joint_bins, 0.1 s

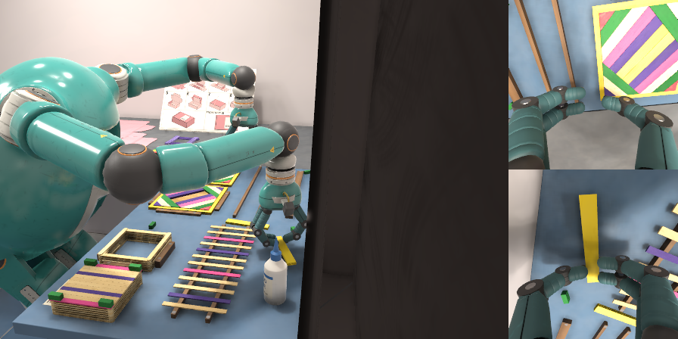R joints 90 63 -57 85 82 -91 -151, 583 -259 816, 2 0 -100, -98 -21 -2, 12, tips 0 -16 129, 12 13 130, -12 13 130. L joints 102 72 -68 108 -86 89 -141, 497 213 873, 0 0 -100, -93 36 0, 20, tips 0 20 130, 12 -18 131, -12 -18 131. Torso joints 386. Base. Camera 522 -1040 1272, 1 94 -34, 100 -1 0

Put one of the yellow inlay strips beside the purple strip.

128 125 130 141 129 124 163 0 128 128 128 128 128 128 128 128 128 128 128 128 128 128 128 128 42 128 128 128 128 128 128 128 128 128 128 128 128 128
